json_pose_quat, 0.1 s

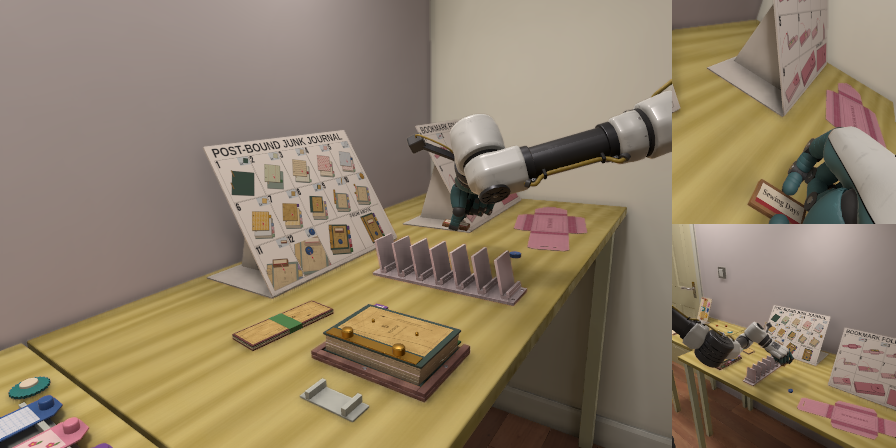R 299 -668 855, 16 -21 -96, -38 -91 14, 9, tips 18 29 107, 18 62 108, 7 46 63, -10 43 56, -22 42 51. Base. Camera 427 209 1092, 12 -96 -25, -99 -11 -5
{"arm": {"position": [0.299, -0.668, 0.855], "rotation": [0.090, 0.973, -0.187, 0.102], "gripper": 0.009, "thumb": [0.018, 0.029, 0.107], "index": [0.018, 0.062, 0.108], "middle": [0.007, 0.046, 0.063], "ring": [-0.010, 0.043, 0.056], "little": [-0.022, 0.042, 0.051]}, "base": [0.000, 0.000, 0.000]}

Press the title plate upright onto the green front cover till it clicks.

{"arm": {"position": [0.321, -0.648, 0.873], "rotation": [0.134, 0.974, -0.119, 0.136], "gripper": 0.000, "thumb": [0.018, 0.037, 0.103], "index": [0.020, 0.052, 0.103], "middle": [0.007, 0.045, 0.064], "ring": [-0.010, 0.042, 0.056], "little": [-0.021, 0.041, 0.051]}}
